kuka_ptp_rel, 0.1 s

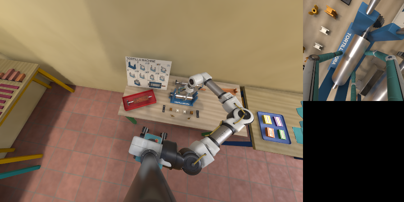R joints 100 43 -107 86 -83 77 -145, 580 -180 71, 0 3 -100, 99 11 0, 84, tips 0 -48 200, 42 24 200, -42 24 199. Torso joints 319. Base. Camera 84 8 1018, 34 11 -93, 28 -96 -1

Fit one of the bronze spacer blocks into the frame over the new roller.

PTP_REL {A1 0.81, A2 0.13, A3 0.44, A4 0.14, A5 0.46, A6 1.04, A7 -0.01}
GRIP(83.5)
